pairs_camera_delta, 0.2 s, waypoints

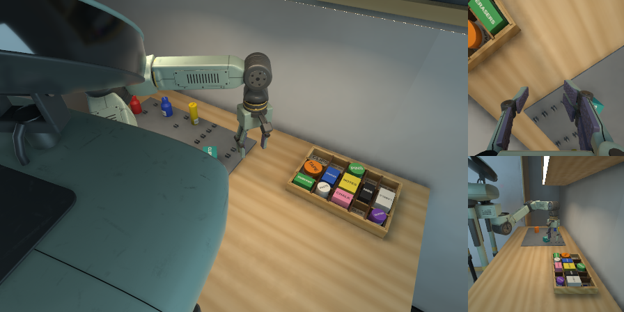R 56 -29 834, 0 70 71, -93 26 -26, 63. Base. Camera 677, 0 -70 -71

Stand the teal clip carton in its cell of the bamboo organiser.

position x=-18 y=-2 z=+2 rotation rx=+0.0 ry=-6.6 rz=-6.8 | base forward=+0 left=+0 turn_left=+0.0
